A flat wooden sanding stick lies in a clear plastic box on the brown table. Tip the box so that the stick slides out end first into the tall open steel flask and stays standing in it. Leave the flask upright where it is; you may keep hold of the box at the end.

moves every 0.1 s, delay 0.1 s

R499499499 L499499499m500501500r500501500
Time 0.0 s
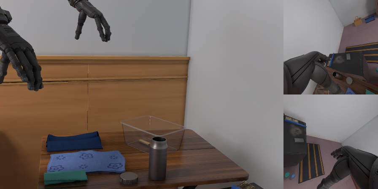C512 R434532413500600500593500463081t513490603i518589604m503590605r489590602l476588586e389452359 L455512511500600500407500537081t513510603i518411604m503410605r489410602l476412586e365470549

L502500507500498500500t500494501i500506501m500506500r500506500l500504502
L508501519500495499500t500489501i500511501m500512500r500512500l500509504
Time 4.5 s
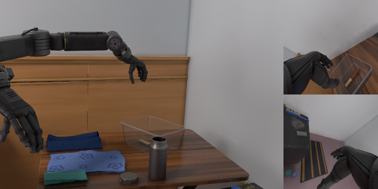C512 R434566413500600500593500463081t513490603i518589604m503590605r489590602l476588586e389483359 L494559590510599508416512447039t513487604i518435606m503434605r490434602l477432592e399521548

R499527500e501528501 L498526499e502530499
R499527500e501528501 L498526499e501529500
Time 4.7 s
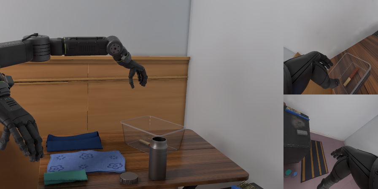C512 R434571412500600500593500463081t513490603i518589604m503590605r489590602l476588586e389488359 L494564590510599508416512447039t513487604i518435606m503434605r490434602l477432592e399525548

R499527500e501529501 L498527499e501529500
R499528499e501529501 L498527499e502530499
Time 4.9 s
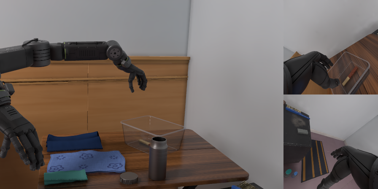C512 R434576413500600500593500463081t513490603i518589604m503590605r489590602l476588586e389495359 L494570590510599508416512447039t513487604i518435606m503434605r490434602l477432592e399532548

R499528499e501529501 L499527499e502530499
R499528499e501529501 L499527500e502530499
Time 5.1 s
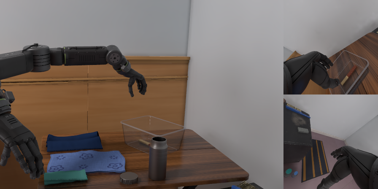C512 R434581413500600500593500463081t513490603i518589604m503590605r489590602l476588586e389500359 L494574590510599508416512447039t513487604i518435606m503434605r490434602l477432592e399537548

R499527500e501528501 L498527500e502530499
R499527500e501528501 L498526500e501529500
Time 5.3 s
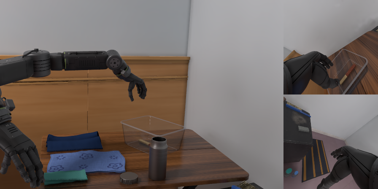C512 R434585412500600500593500463081t513490603i518589604m503590605r489590602l476588586e389502359 L494578590510599508416512447039t513487604i518435606m503434605r490434602l477432592e399539548

R499527500e501528501 L498526499e501529500
R499526499e501528501 L498526499e502529499
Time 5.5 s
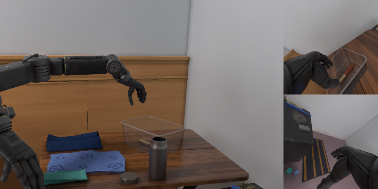C512 R434589413500600500593500463081t513490603i518589604m503590605r489590602l476588586e390507359 L494582590510599508416512447039t513487604i518435606m503434605r490434602l477432592e399544548

R499526499e500527501 L499526499e502529499
R499525499e500527500 L499525499e502529499
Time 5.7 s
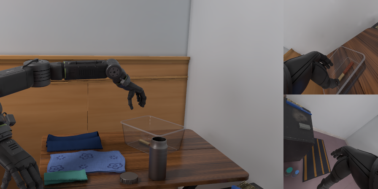C512 R434594413500600500593500463081t513490603i518589604m503590605r489590602l476588586e390511359 L493587590510599508416512447039t513487604i518435606m503434605r490434602l477432592e399549548

R499522500e499526500 L499522499e502529499
R499518500e498522500 L498517499e502526499
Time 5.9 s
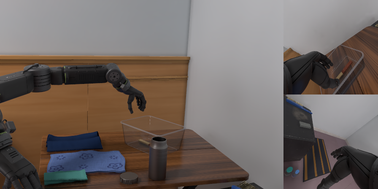C512 R434598412500600500593500463081t513490603i518589604m503590605r489590602l476588586e389516359 L494592590510599508416512447039t513487604i518435606m503434605r490434602l477432592e399553548

R499513500e499516500 L498512499e502520499
L498506500
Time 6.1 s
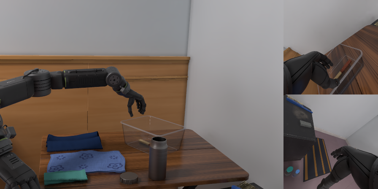C512 R434602413500600500593500463081t513490603i518589604m503590605r489590602l476588586e389521359 L494595590510599508416512447039t513487604i518435606m503434605r490434602l477432592e399559548

hold
R499501499
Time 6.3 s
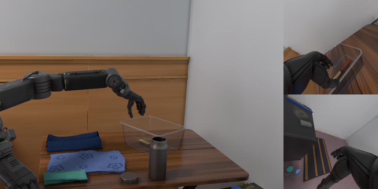C512 R434602413500600500593500463081t513490603i518589604m503590605r489590602l476588586e389522358 L493595590510599508416512447039t513487604i518435606m503434605r490434602l477432592e399560548

hold
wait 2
L501512500
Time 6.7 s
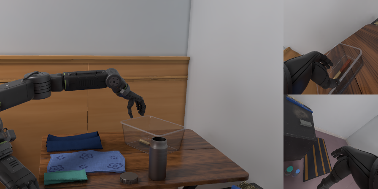C512 R434602412500600500593500463081t513490603i518589604m503590605r489590602l476588586e389522358 L493596590510599508416512447039t513487604i518435606m503434605r490434602l477432592e399560548

L503525501
L505539502
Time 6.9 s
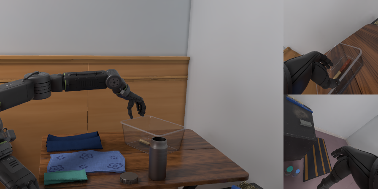C512 R434602412500600500593500463081t513490603i518589604m503590605r489590602l476588586e389522358 L494597590510599508416512447039t513487604i518435606m503434605r490434602l477432592e399560548

L505546503t500497500i500503500m500502500r500503500l500503500
L505551503500500500500t500491500i500509500m500508500r500509500l500508500
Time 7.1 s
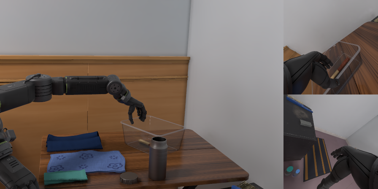C512 R434602412500600500593500463081t513490603i518589604m503590605r489590602l476588586e389522358 L495606591510599508416512447039t513486604i518435606m503435605r490435602l477433592e401564547

L504551503i500509500m500509500r500509500l500509500
L502546503t500490499i500505499m500502500l500506500
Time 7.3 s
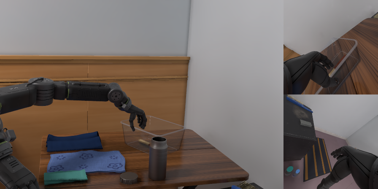C512 R434602412500600500593500463081t513490603i518589604m503590605r489590602l476588586e389522358 L496613591510599507416512447029t513482605i518440606m503439605r490440602l477438592e402566547

L501537503500500500500t499500500i500503500m500501500r500502500l500501500
L500527502t500497500i500503500m500505500r500503500l500503500
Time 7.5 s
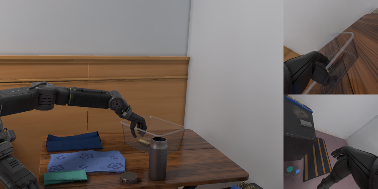C512 R434603412500600500593500463081t513490603i518589604m503590605r489590602l476588586e389522358 L497621592509599507416512447021t513477604i518444605m503441605r490443602l477441592e405569546

L500519500t501489497i500507498m500504499
L500510500t500499500i500502500m500501500l500502500
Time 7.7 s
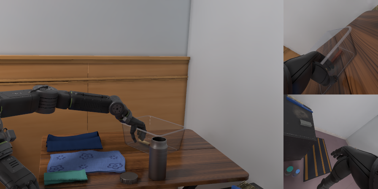C512 R434602412500600500593500463081t513490603i518589604m503590605r489590602l476588586e389522358 L497626592510599507416512447015t513474604i518447605m503445605r490445602l477443592e406573545

Lt500498500i500502500m500501500l500501500
Lt501488496i500507498m500505499
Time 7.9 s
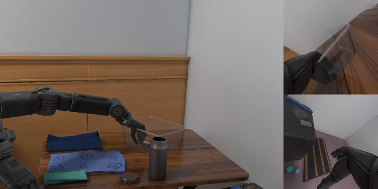C512 R434603412500600500593500463081t513490603i518589604m503590605r489590602l476588586e389522358 L497627592509599507416512447013t513472603i518448605m503444605r490446602l477444592e407574544

Lt500499501i500502500m500504500r500503500l500503500
Lt499500502i500500501m500504501r500505500l500505500
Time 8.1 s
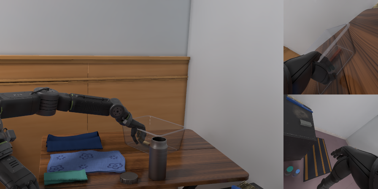C512 R434603412500600500593500463081t513490603i518589604m503590605r489590602l476588586e389522358 L497628592509599507416512447004t514467602i518451604m503448604r490446602l477445592e407574544

Lt499508502i500496501m500503501r500505500l500505500
L498499499m500505500r500505500l500505500
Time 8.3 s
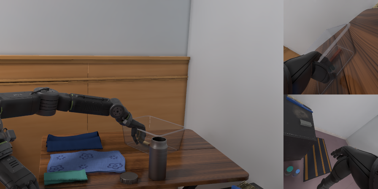C512 R434603412500600500593500463081t513490603i518589604m503590605r489590602l476588586e389522358 L497627592509599507416512447008t513470604i518450605m503449605r490449602l477447592e407574544

Lm500506500r500505500l500505500
Lm500505500r500505500l500505500
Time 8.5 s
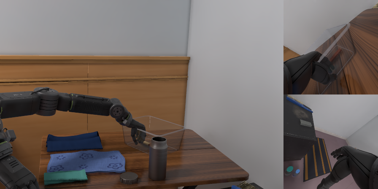C512 R434603412500600500593500463081t513490603i518589604m503590605r489590602l476588586e389522358 L497628592509599507416512447011t512474604i518448605m503453605r490453602l476451592e407574544

Lm500505500r500505500l500505500
Lt502485496i500507498m500503498r500501500l501501500
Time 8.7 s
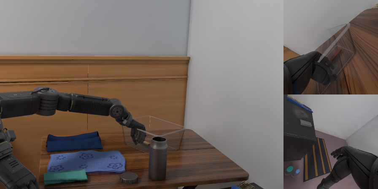C512 R434603412500600500593500463081t513490603i518589604m503590605r489590602l476588586e389522358 L497628592510599507416512447011t512474604i518448605m503455606r490455602l476454592e407574544

Lt504471487i499515494m501506495
Lt505465480i499519492m501508494
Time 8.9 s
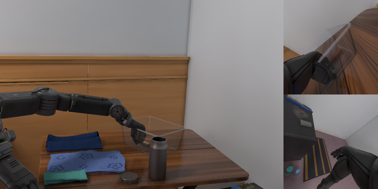C512 R434603412500600500593500463081t513490603i518589604m503590605r489590602l476588586e389522358 L497628592509599507416512447001t513467603i518452604m503456605r490456602l477455592e407574544

L499497499t503477487i499512495
L499492499t502477488i499514494m500511495r500501500l500501500
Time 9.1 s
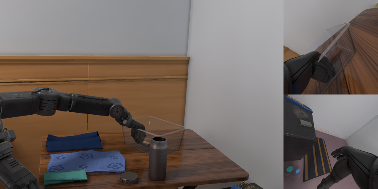C512 R434603412500600500593500463081t513490603i518589604m503590605r489590602l476588586e389522358 L497628592509599507416512447000t514464601i518453604m504455604r490456602l477454592e407574544

L499485499t502477487i499515493m500512494r500502500l500502500
L499473500t502475486i501516493
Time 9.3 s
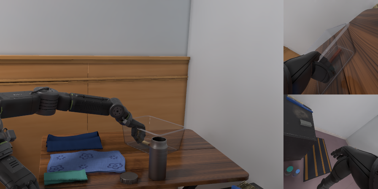C512 R434603413500600500593500463081t513490603i518589604m503590605r489590602l476588586e389522358 L497627592509599507416512447000t514464602i515453603m504456605r490456602l477454592e407574544

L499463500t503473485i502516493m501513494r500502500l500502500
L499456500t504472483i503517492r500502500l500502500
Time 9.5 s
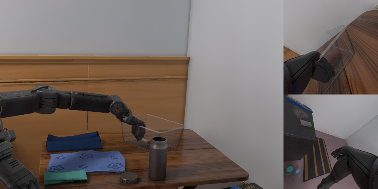C512 R434603413500600500593500463081t513490603i518589604m503590605r489590602l476588586e389522358 L497623592509599507416511447000t514464602i514454603m501457604r490458602l477456592e406573545

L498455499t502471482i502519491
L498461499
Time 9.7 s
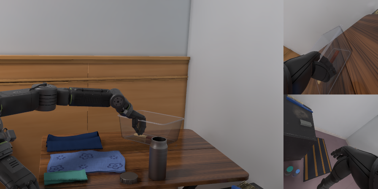C512 R434603412500600500593500463081t513490603i518589604m503590605r489590602l476588586e389522358 L497615592509599507416511447000t517463602i517454604m504459605r490459603l477457592e406571545

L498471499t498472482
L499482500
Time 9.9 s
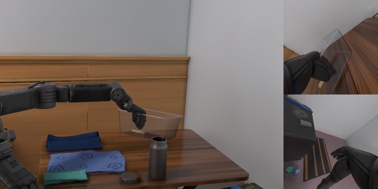C512 R434603412500600500593500463081t513490603i518589604m503590605r489590602l476588586e389522358 L497608592509599507416511447000t518463602i516453604m504460604r490459602l477457592e405568546

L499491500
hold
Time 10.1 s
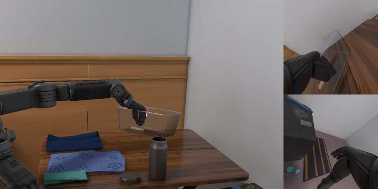C512 R434603412500600500593500463081t513490603i518589604m503590605r489590602l476588586e389522358 L497607592509599507416511447000t518463602i516453604m504460604r490459602l477458592e405568545

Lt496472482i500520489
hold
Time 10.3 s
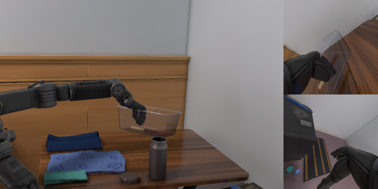C512 R434603413500600500593500463081t513490603i518589604m503590605r489590602l476588586e389522358 L497606592509599507416511447000t518463602i516453604m504460604r490459602l477458592e405568545

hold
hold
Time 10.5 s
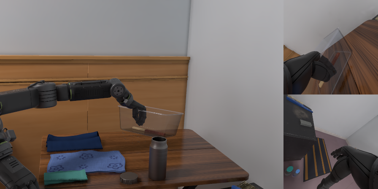C512 R434603413500600500593500463081t513490603i518589604m503590605r489590602l476588586e389522358 L497606592509599507416511447000t518463602i517454604m504459605r490459602l477458592e405568545

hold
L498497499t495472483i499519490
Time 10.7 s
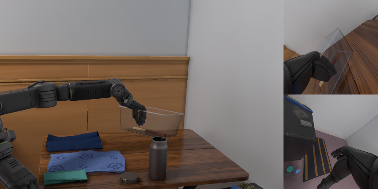C512 R434603413500600500593500463081t513490603i518589604m503590605r489590602l476588586e389522358 L497606592509599507416511447000t518463602i518453604m504459605r490459602l477458592e405568545

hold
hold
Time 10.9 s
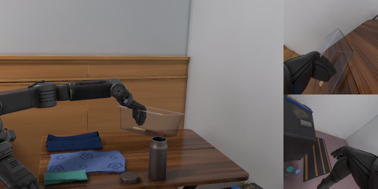C512 R434603412500600500593500463081t513490603i518589604m503590605r489590602l476588586e389522358 L497606592509599507416511447000t517463602i517453604m504459605r490459602l477458592e405568546

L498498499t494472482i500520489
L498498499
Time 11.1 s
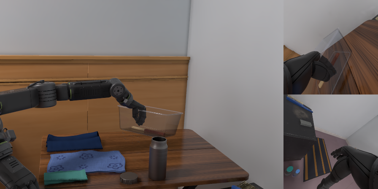C512 R434603412500600500593500463081t513490603i518589604m503590605r489590602l476588586e389522358 L497606592509599507416511447000t517463602i516453604m504459605r490459602l477458592e405568546

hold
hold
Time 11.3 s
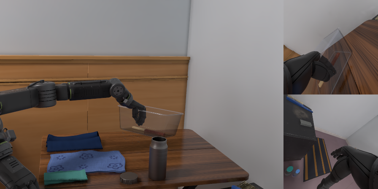C512 R434603412500600500593500463081t513490603i518589604m503590605r489590602l476588586e389522358 L497606592509599507416511447000t517463602i516453604m504459605r490459602l477458592e405568546

L495495496500504500500
L491493492499507502500t493473482i500520489
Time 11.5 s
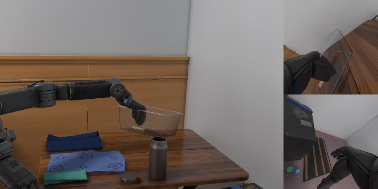C512 R434603412500600500593500463081t513490603i518589604m503590605r489590602l476588586e389522358 L497606592509599507416511447000t517463602i516453604m504459605r490459602l477458592e405568546

L484489487498511503500
L478487483497515505500
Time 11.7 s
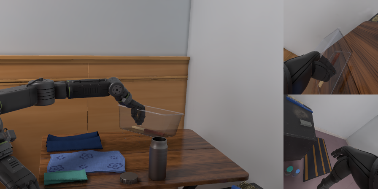C512 R434603413500600500593500463081t513490603i518589604m503590605r489590602l476588586e389522358 L495605591508599506413510451000t517463602i517453604m504459605r490459602l477458592e403566546

L472485480497518507500
L468484478496520509500
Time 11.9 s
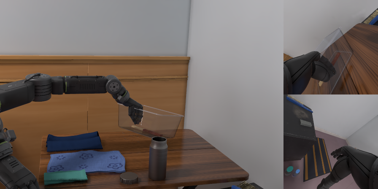C512 R434603413500600500593500463081t513490603i518589604m503590605r489590602l476588586e389522358 L492603588506600504409507459000t516463602i517454604m504459605r490459602l477458592e400562548

L464483477496521510500
L462483477497521511500
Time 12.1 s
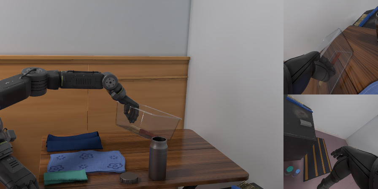C512 R434603412500600500593500463081t513490603i518589604m503590605r489590602l476588586e389522358 L486601584501600501405501469000t516463602i517454604m504459605r490459602l477458592e396557549

L460482479498521511500
L459482481500521512500
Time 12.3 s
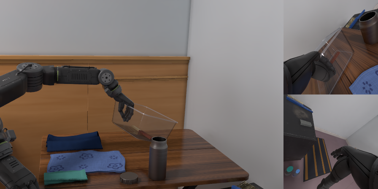C512 R434603412500600500593500463081t513490603i518589604m503590605r489590602l476588586e389522358 L480598580495600500402495481000t516463602i517454604m504458605r490459602l477458592e391553550

L458482483501520513500
L459482485502520514500
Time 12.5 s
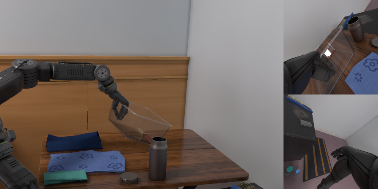C512 R434603413500600500593500463081t513490603i518589604m503590605r489590602l476588586e389522358 L472595577486599502401486495000t516463602i517454604m504458605r490459602l477458592e385548550

L460482488504519514500
L461482490506519514500t493472483
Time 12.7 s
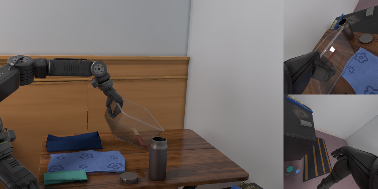C512 R434603412500600500593500463081t513490603i518589604m503590605r489590602l476588586e389522358 L466593575481598505402480503000t516464602i517454604m504458605r490459602l477458592e383547550

L464482493508518513500e486479495
L467482496510518513500e489473491
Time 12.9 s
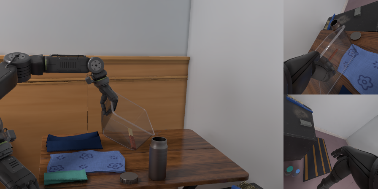C512 R434603413500600500593500463081t513490603i518589604m503590605r489590602l476588586e389522358 L460590574474596511405473513000t515464602i517454604m504457605r489459603l477458592e380544550

L471482499512517512500e492470489
L476482500514516511500m500513492r501505497e494473489
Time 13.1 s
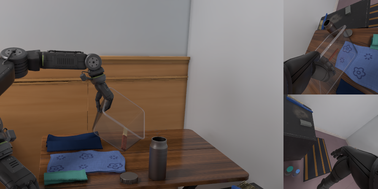C512 R434603413500600500593500463081t513490603i518589604m503590605r489590602l476588586e389522358 L454588574469593520409465520000t515464603i517454604m504457606r489459603l477458592e378540549

L482482503516515510500
L488483505517514508500
